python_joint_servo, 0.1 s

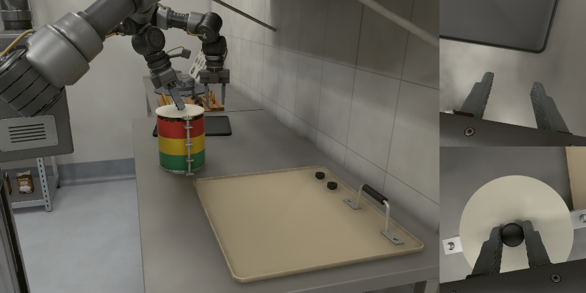R joints 128 -11 -106 110 -69 8 33, 455 46 206, 40 -2 -92, -7 -100 0, 27. L joints 111 15 -128 61 -71 33 20, 660 262 148, 1 0 -100, 91 -41 1, 49. Torso joints 726. Base. Camera 133 -1055 484, 36 87 -35, 92 -38 0
right.servo_j([2.234, -0.191, -1.855, 1.915, -1.197, 0.134, 0.585])
right.gripper.move(0.027)
left.servo_j([1.937, 0.265, -2.240, 1.056, -1.235, 0.577, 0.347])
left.gripper.move(0.049)
torso.move(0.726)
base.move(0.000, 0.000, 0.000)

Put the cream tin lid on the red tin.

right.servo_j([2.224, -0.197, -1.861, 1.916, -1.196, 0.123, 0.590])
right.gripper.move(0.000)
